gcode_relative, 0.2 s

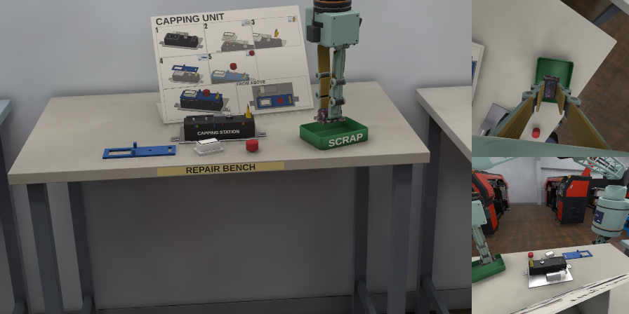R 1024 448 88, -2 0 -100, 39 -92 0, 30. Camera 725 -1383 702, 3 93 -37, 100 -5 -4

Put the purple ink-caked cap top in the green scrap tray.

G91 G1 X5.4 Y-0.5 Z-1.7 A0.0 B0.0 C0.0 S0.0
